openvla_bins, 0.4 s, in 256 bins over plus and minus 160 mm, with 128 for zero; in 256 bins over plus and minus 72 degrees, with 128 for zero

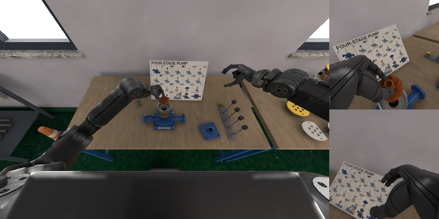R 281 -143 504, -50 19 85, 0 -98 22, 53, tips 13 6 104, 20 72 105, 6 72 105, -8 34 56, -18 33 50. L -11 -62 593, 49 58 66, -26 81 -52, 7, tips 13 -25 104, 13 -53 105, 6 -37 56, -8 -35 49, -18 -34 45. Base. Head 0 57. Camera 1538, 0 -54 -84

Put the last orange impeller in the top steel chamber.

128 128 128 128 128 128 169 128 128 128 128 128 128 128 128 128 128 128 128 128 128 128 128 141 149 128 128 128 0 128 128 128 128 128 128 128 128 128 128 128 128 128 128 128 128 128 128 128 128
